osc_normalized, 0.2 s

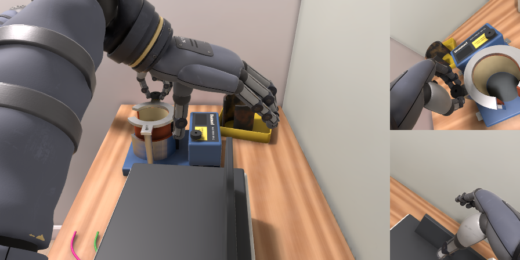R 568 -32 316, 22 14 -97, 97 5 23, 96, tips 15 -12 123, 21 106 124, 4 106 125, -13 107 122, -28 104 102. L 444 396 154, 0 0 -100, -100 7 0, 21, tips 16 -28 124, 23 -65 125, 6 -64 125, -10 -40 64, -21 -39 58. Base. Camera 515 -369 517, 5 84 -54, 100 -5 0

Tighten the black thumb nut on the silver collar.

[0.000, 0.000, 0.000, 0.000, 0.000, 0.000, -1.00, 0.000, 0.000, 0.000, 0.000, 0.000, 0.000, 0.000, 0.000, 0.000, 0.000, 0.000, 0.000, 0.000, 0.000, 0.000, 0.001, 0.006, -0.003, 0.003, 0.008, -0.532, 0.89, 0.001, -0.023, -0.013, -0.008, 0.022, -0.007, -0.001, 0.024, -0.009, 0.000, 0.000, -0.010, 0.003, 0.000, -0.015, 0.000, 0.000, 0.000]
